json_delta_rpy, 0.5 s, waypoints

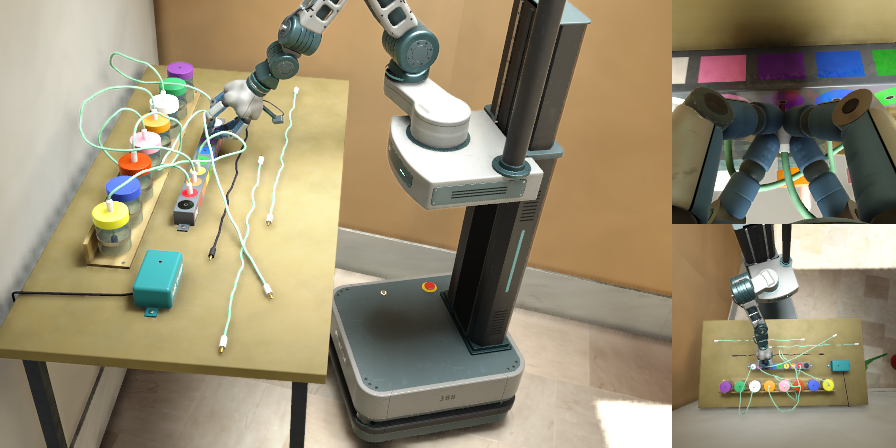R 582 -184 74, 62 -15 -77, 72 50 48, 14, tips 0 -14 155, 12 0 154, 0 19 157, -18 0 156. Base. Camera 734 1453 1049, -23 -76 -61, -97 24 6

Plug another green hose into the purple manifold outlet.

{"arm": {"position": {"x": -0.1, "y": 0.6, "z": -7.2}, "rotation": {"roll": 0.0, "pitch": 0.0, "yaw": 0.1}, "grip": 0.00, "thumb": {"thumb_x": 0.0, "thumb_y": -0.6, "thumb_z": -0.1}, "index": {"index_x": -0.4, "index_y": 0.0, "index_z": -0.1}, "middle": {"middle_x": 0.0, "middle_y": -9.0, "middle_z": -3.0}, "ring": {"ring_x": 7.7, "ring_y": 0.0, "ring_z": -3.3}}, "base": {"forward": -0.4, "left": 0.0, "turn_left": 0.0}}
